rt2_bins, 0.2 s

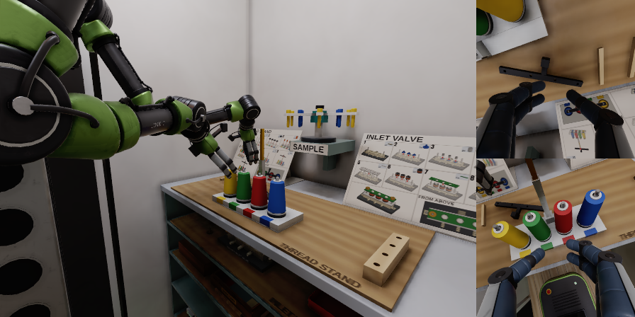R 360 -96 170, 62 -9 -78, -22 -97 -7, 32, tips 0 -25 146, 12 24 147, -12 24 146. L 606 55 149, 17 -4 -99, 38 92 3, 32, tips 0 25 146, 12 -24 147, -12 -24 146. Base. Camera -43 -630 327, 63 75 -18, 76 -64 -1

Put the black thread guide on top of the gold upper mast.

0 103 109 104 126 127 130 190 128 128 128 128 128 128 128 128 128 126 118 104 139 156 117 189 128 128 128 128 128 128 128 128 128 128 128 128
